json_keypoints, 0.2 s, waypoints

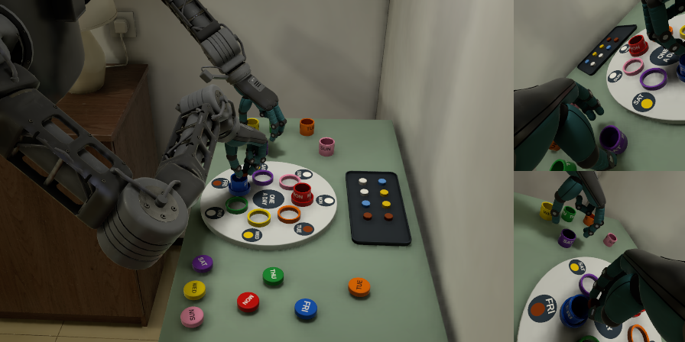R 389 87 76, -1 0 -100, 72 70 -1, 9, tips 15 33 125, 24 58 125, 6 56 126, -10 41 62. L 410 269 63, 0 0 -100, -94 35 0, 59, tips 15 -10 124, 24 -84 126, 6 -84 125, -10 -40 66. Base. Camera 493 -952 799, -6 82 -57, 100 7 -1
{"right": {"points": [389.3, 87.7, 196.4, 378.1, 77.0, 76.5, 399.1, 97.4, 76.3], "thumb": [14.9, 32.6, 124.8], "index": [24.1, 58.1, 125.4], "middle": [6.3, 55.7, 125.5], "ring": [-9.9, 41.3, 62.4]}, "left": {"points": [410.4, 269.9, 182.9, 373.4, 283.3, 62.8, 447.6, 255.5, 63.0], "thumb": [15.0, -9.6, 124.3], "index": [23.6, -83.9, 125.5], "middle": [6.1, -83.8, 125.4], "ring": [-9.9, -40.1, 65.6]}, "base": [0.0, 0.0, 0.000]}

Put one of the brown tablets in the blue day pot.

{"right": {"points": [377.1, 93.3, 187.3, 369.1, 85.8, 67.4, 383.2, 99.9, 67.2], "thumb": [15.4, 36.9, 123.3], "index": [23.6, 55.6, 124.6], "middle": [6.2, 53.4, 124.6]}, "left": {"points": [410.5, 269.8, 182.9, 373.2, 283.2, 62.7, 448.0, 255.3, 63.0], "thumb": [15.1, -9.4, 124.8], "index": [23.7, -84.8, 125.6], "middle": [6.1, -84.3, 125.2], "ring": [-9.9, -40.0, 65.3]}, "base": [-0.1, 0.0, 0.000]}
